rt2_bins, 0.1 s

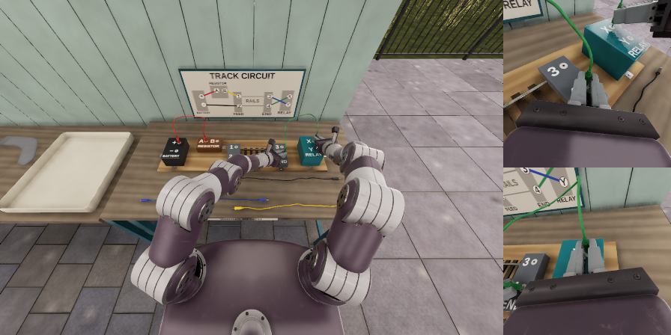R 686 -338 123, 90 15 -42, 17 -99 0, 11. L 618 -161 77, 59 -69 -42, -76 -65 -1, 11. Base. Camera 16 -1 780, 59 0 -81, 1 -100 0

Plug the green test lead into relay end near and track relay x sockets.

0 128 128 128 128 128 128 255 128 128 128 128 128 128 254 128 128 128
